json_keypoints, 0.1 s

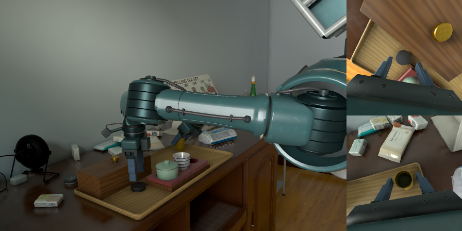R 667 -214 48, 68 -5 -73, -7 -100 0, 62. L 571 151 60, 1 0 -100, 43 -90 0, 62. Base. Camera -59 784 438, 59 -78 -22, -80 -59 -4
{"right": {"points": [584.9, -208.9, 135.3, 669.4, -173.8, 47.7, 663.7, -255.1, 47.5]}, "left": {"points": [569.9, 150.0, 180.2, 588.3, 113.4, 60.2, 553.0, 187.7, 60.2]}, "base": [0.0, 0.0, 0.000]}

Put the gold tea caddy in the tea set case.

{"right": {"points": [584.9, -208.8, 136.3, 668.4, -188.7, 48.6, 664.7, -240.1, 48.5]}, "left": {"points": [569.9, 150.1, 180.2, 588.3, 113.4, 60.1, 553.0, 187.8, 60.2]}}
